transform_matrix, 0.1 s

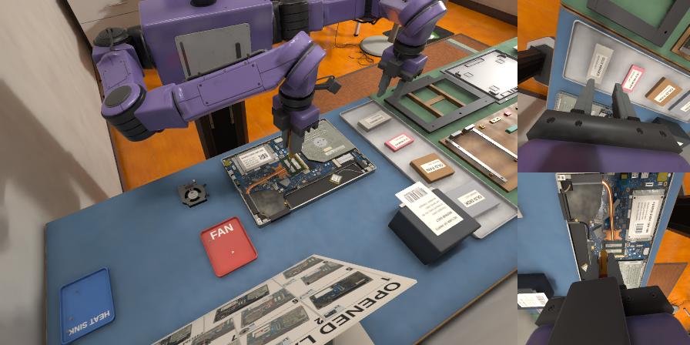R 445 98 935, 0 0 -100, -95 -31 0, 16. L 350 429 922, 0 0 -100, 93 37 0, 34. Base. Camera 846 -97 1390, -60 16 -78, 31 95 -4
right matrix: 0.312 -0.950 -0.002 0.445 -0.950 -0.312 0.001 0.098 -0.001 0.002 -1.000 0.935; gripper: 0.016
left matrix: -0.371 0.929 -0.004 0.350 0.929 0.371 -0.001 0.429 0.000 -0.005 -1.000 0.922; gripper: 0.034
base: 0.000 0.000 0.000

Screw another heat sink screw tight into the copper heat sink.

right matrix: 0.312 -0.950 0.000 0.444 -0.950 -0.312 -0.002 0.097 0.001 0.001 -1.000 0.935; gripper: 0.000
left matrix: -0.371 0.929 -0.005 0.350 0.929 0.371 -0.001 0.429 0.000 -0.005 -1.000 0.922
